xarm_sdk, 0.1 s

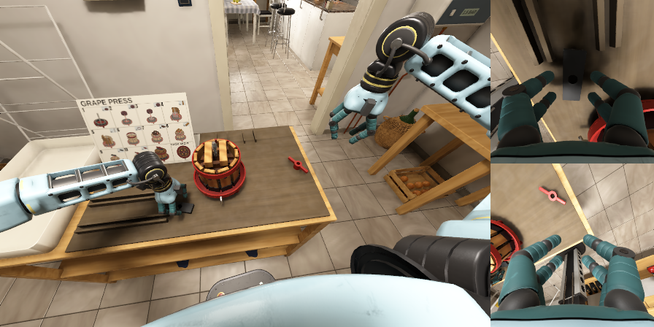R 402 -382 1150, 0 1 -100, -59 -80 0, 30, tips 19 -23 131, 19 23 131, -19 23 131, -19 -23 131. L 439 161 895, 0 0 -100, 94 -33 0, 51, tips 19 33 131, 19 -34 131, -19 -34 131, -19 34 131. Base. Camera 126 -20 1463, 60 -15 -79, -25 -97 0
right.set_servo_cartesian([401.6, -381.7, 1149.9, -179.7, 0.3, -36.4])
right.set_gripper_position(230)
right.move_thumb(18.7, -23.2, 130.6)
right.move_index(18.6, 23.2, 130.9)
right.move_middle(-18.6, 23.3, 131.4)
right.move_ring(-18.6, -23.2, 131.1)
left.set_servo_cartesian([439.1, 161.4, 895.1, -179.9, -0.1, 70.5])
left.set_gripper_position(386)
left.move_thumb(18.9, 33.4, 131.1)
left.move_index(18.6, -33.5, 131.4)
left.move_middle(-18.6, -33.8, 131.3)
left.move_ring(-18.6, 33.6, 131.1)
base.move(0.0, 0.0, 0.0)

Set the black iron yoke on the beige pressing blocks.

right.set_servo_cartesian([401.9, -381.7, 1149.7, -179.7, 0.3, -36.4])
right.move_index(18.6, 23.0, 130.9)
right.move_middle(-18.6, 23.0, 131.3)
right.move_ring(-18.6, -23.3, 131.1)
left.set_servo_cartesian([441.3, 162.4, 868.7, -180.2, -0.2, 67.3])
left.set_gripper_position(294)
left.move_thumb(18.9, 26.1, 129.5)
left.move_index(18.6, -22.6, 129.3)
left.move_middle(-18.6, -22.8, 129.2)
left.move_ring(-18.6, 23.2, 129.0)
